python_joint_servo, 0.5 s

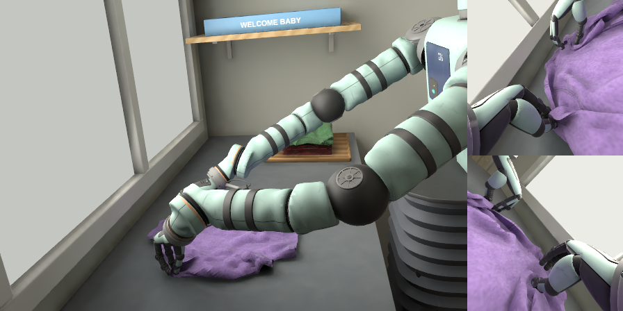R joints 69 5 -64 33 29 -16 46, 684 64 809, 36 21 -91, 79 46 41, 25, tips 13 21 104, 18 58 105, 4 58 105. L joints 53 38 -40 54 81 -49 -4, 660 250 794, 6 -3 -100, -88 47 -7, 0, tips 13 -26 104, 18 -38 104, 4 -37 105. Torso joints 249. Base. Camera 339 958 1290, 21 -92 -32, -98 -20 -9
right.servo_j([1.213, 0.094, -1.109, 0.571, 0.503, -0.279, 0.799])
right.gripper.move(0.025)
right.move_thumb(0.013, 0.021, 0.104)
right.move_index(0.018, 0.058, 0.105)
right.move_middle(0.004, 0.058, 0.105)
left.servo_j([0.931, 0.657, -0.693, 0.938, 1.411, -0.856, -0.075])
left.gripper.move(0.000)
left.move_thumb(0.013, -0.026, 0.104)
left.move_index(0.018, -0.038, 0.104)
left.move_middle(0.004, -0.037, 0.105)
torso.move(0.249)
base.move(0.000, 0.000, 0.000)

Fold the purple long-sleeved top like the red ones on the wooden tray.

right.servo_j([1.210, 0.137, -1.097, 0.668, 0.526, -0.359, 0.816])
right.gripper.move(0.032)
right.move_thumb(0.012, 0.017, 0.104)
right.move_index(0.018, 0.062, 0.105)
right.move_middle(0.004, 0.061, 0.105)
left.servo_j([0.932, 0.673, -0.694, 0.973, 1.403, -0.872, -0.040])
left.move_thumb(0.015, -0.048, 0.096)
left.move_index(0.016, -0.025, 0.097)
left.move_middle(0.004, -0.031, 0.101)
